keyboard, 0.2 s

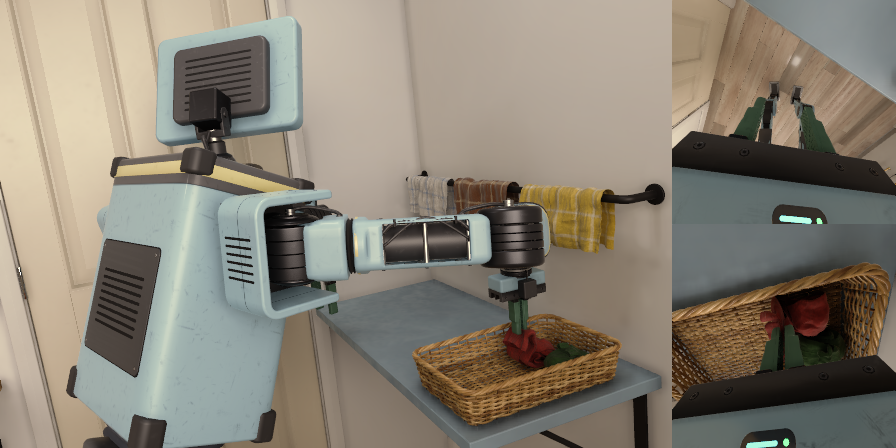R 337 463 1098, -1 100 0, 94 1 33, 5. L -76 410 1236, 1 100 0, 58 0 -81, 49. Base. Camera 1352, -2 17 98, 99 13 0

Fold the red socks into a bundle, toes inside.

R> d15 f2 w4 l1 x5
